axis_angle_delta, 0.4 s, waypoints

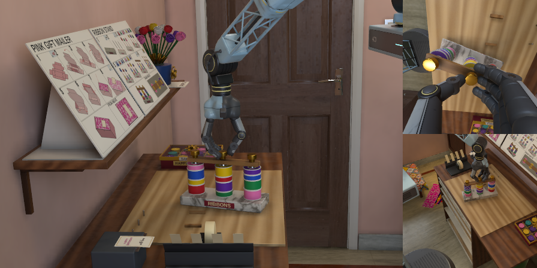R 672 22 192, 0 0 -100, 99 -11 0, 24, tips 0 -21 176, 30 17 177, 0 26 179, -30 18 177. Camera 800 1702 680, -3 -97 -25, -100 5 -4

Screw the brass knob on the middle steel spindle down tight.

position: 0.1 0.2 -0.1; rotation: 0.00 0.00 -1.00 31.5; gripper: 0.9; thumb: 0.0 0.4 -0.1; index: 0.0 0.0 0.0; middle: 0.0 -0.7 -0.2; ring: 0.0 0.0 0.0
